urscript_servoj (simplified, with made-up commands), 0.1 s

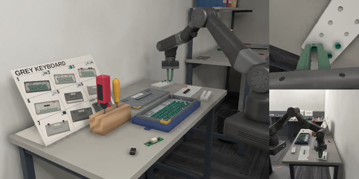R joints 6 62 48 0 70 38, 728 -135 35, 0 0 -100, 70 72 0, 12. Torso joints 424. Base. Camera -374 1085 448, 74 -61 -28, -64 -77 -2
servoj([0.1030, 1.0803, 0.8414, -0.0014, 1.2207, 0.6715])
rq_move(228)
set_torso([0.424])
set_base([0.000, 0.000, 0.0000])

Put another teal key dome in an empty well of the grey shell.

servoj([0.0844, 1.0163, 0.8933, -0.0012, 1.2336, 0.6900])
rq_move(232)
set_base([0.000, 0.000, 0.0004])
